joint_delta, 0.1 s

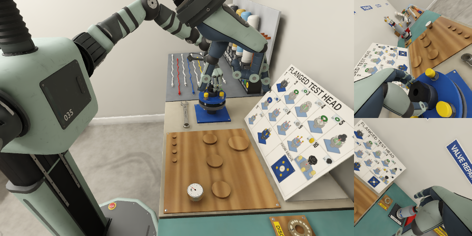R joints 150 21 64 95 71 -20 -18, 509 -104 427, -1 0 -100, 100 1 -1, 61, tips 13 -11 103, 13 89 104, 5 37 62, -9 34 56. L joints 129 50 -6 72 -20 -52 -89, 501 440 140, 0 0 -100, -49 87 -1, 38, tips 13 -14 104, 20 -64 105, 5 -65 105, -8 -35 47. Torso joints 738. Base. Camera 464 -389 573, -14 79 -59, 99 13 -6

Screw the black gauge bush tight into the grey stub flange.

R501500501501501500501499t500500500i500499501m500500500r500500500 L388484573359428325423486t502475494i498514497m500513496r500500500 B500500500
